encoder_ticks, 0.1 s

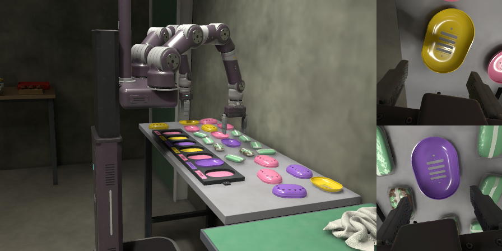R joints -22 53 20 83 0 24 -68, 464 -25 81, 0 0 -100, 100 -1 0, 93. L joints 43 55 15 87 0 23 -49, 377 481 77, 0 0 -100, -11 -99 0, 94. Torso joints 805. Base. Camera -328 -1597 520, 32 92 -23, 94 -33 3
1801,2653,2272,2991,2051,2321,1273,93,2532,2675,2223,3035,2046,2307,1495,94,805,0,0,2048

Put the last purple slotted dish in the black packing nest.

1802,2652,2272,2991,2052,2321,1272,93,2531,2675,2223,3036,2045,2307,1496,94,805,0,0,2048
